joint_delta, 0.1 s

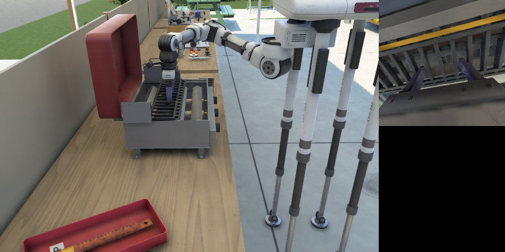R joints 43 107 -83 108 -72 91 67, 692 108 168, 1 0 -100, 0 -100 0, 83. Torso joints 583. Base. Camera 553 1380 674, 4 -89 -45, -100 -3 -3

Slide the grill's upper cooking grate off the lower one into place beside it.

R499497507498499507501500
